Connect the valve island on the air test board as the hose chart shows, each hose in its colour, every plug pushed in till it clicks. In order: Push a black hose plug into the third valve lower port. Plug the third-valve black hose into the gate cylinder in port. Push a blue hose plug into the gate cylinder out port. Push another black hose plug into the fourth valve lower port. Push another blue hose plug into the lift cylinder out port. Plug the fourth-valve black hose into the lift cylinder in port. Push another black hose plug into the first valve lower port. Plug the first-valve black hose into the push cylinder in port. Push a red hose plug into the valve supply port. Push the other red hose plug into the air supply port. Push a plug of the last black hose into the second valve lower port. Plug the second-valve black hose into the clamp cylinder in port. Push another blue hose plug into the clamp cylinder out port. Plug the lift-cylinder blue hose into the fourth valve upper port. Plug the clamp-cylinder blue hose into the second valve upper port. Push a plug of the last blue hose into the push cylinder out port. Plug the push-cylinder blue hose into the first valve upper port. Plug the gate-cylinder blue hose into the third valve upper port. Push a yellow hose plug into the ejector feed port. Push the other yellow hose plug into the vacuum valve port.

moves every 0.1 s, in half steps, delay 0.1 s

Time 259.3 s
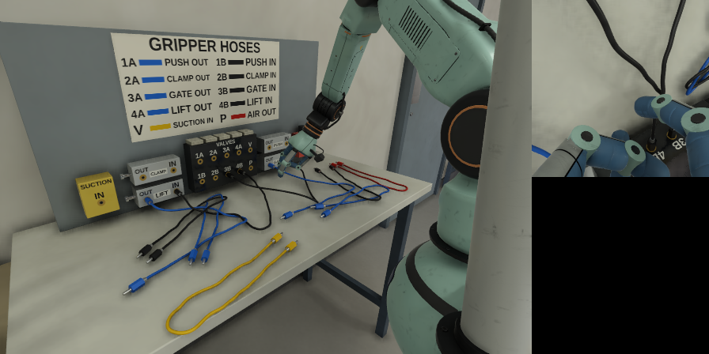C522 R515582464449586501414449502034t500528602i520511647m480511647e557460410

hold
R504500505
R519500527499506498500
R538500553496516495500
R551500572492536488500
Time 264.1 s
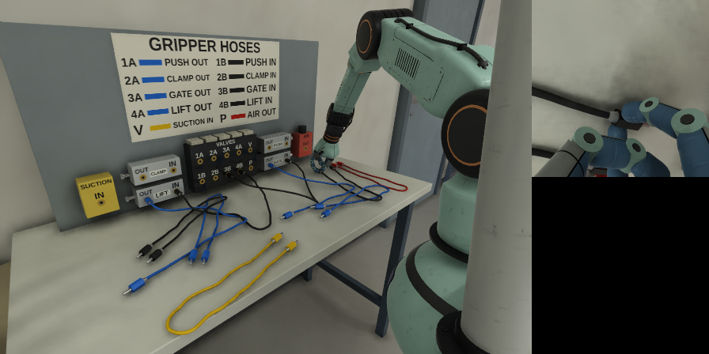C522 R555599514487594532464465586019t500528600i512504643m488504643e566484428

R501476497500498500500
R502452493500490500500
R502438480497464499500
R500436466495438497500
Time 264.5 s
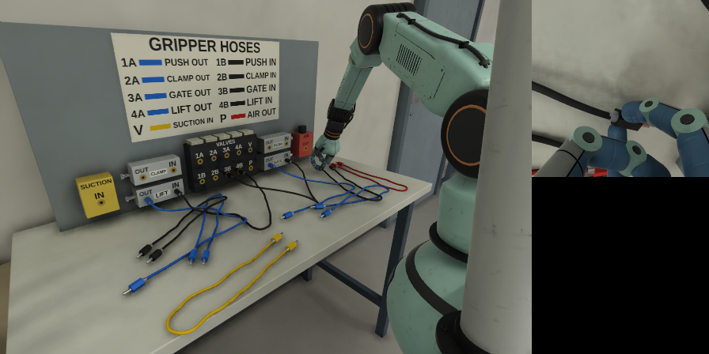C522 R555594513486594532461465585019t500528599i512503643m488504643e567480426

R483436447499426503500
R462442428502422506500
R441448416505420509500
R428458414504424511500
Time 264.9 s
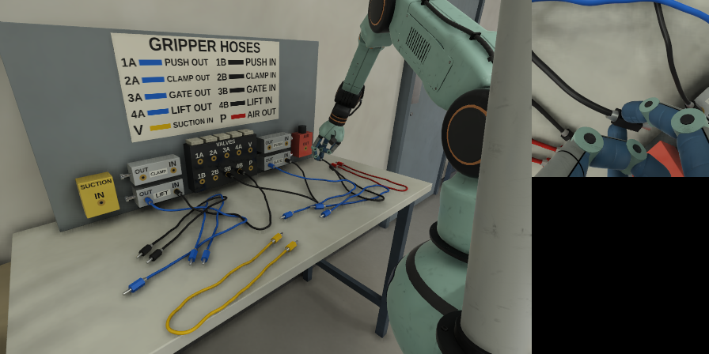C522 R551581502472594521424465554019t500528599i512503643m488504643e569469420

R422466416501438510500
R420470415501452508500
R414474412498464507500
R413480413497472505500
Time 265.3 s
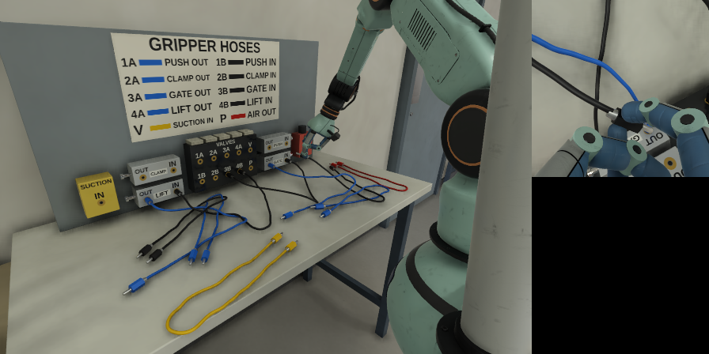C522 R534573483459591507410458513019t500528599i512503643m488503643e565460412

R413484413499474504500
R413486415499476504500
R412488417499482503500
R409494416499492503500
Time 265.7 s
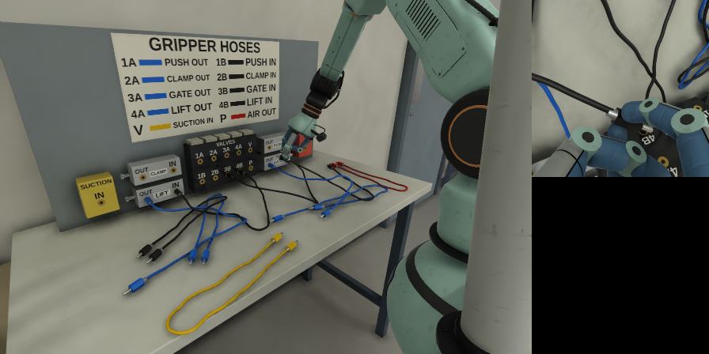C522 R514569464456590498410456495019t500528599i512503643m488503643e557453403

R407500417498504501500
R406504419497514499500
R405506422500518500500
R406510425500518500500
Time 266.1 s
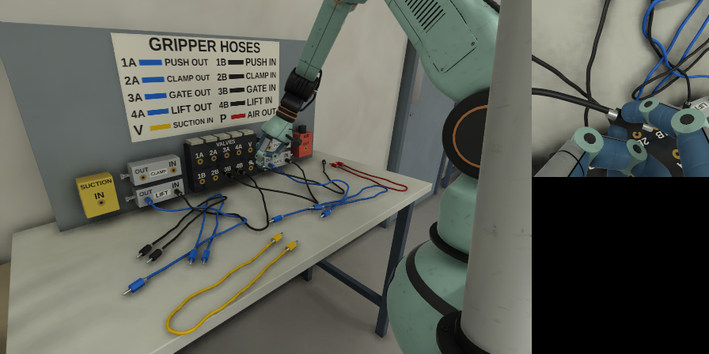C522 R494569446456590498410456497019t500528599i512503643m488504643e548449394

R403518441499522498500
R405526462499526496500
R426526486498534494500
R450522508498540494500
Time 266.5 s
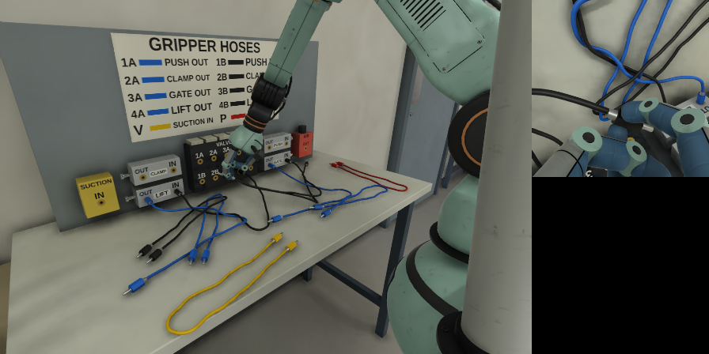C522 R473573434458591506410458512019t500528599i512503643m488504643e538451388

R464518520498540494500
R472518524498538494500
R476522525498538494500
R478524522498540494500
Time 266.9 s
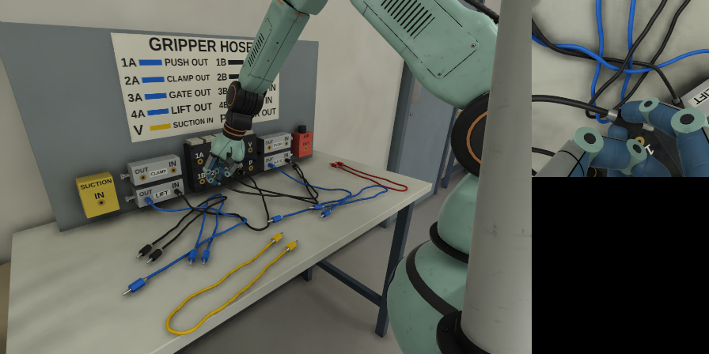C522 R464577437465593515416462538019t500528599i512503643m488504643e530456388

R482528516499542496500
R485530513502540499500
R483534518503536501500
R476534525503528503500
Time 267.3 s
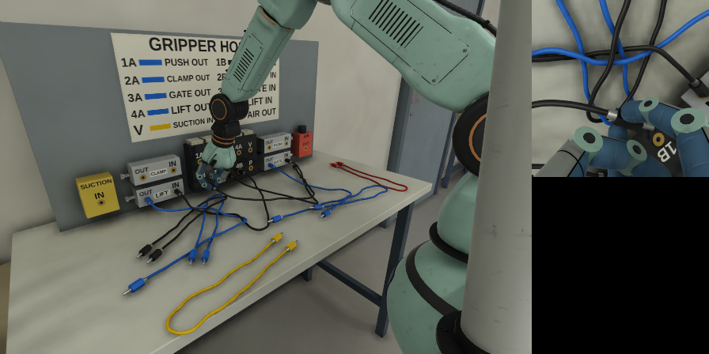C522 R460583442474594523430465562019t500528599i512503643m489504643e524462389

R470528531503516501500
R469518533
R480508521
hold
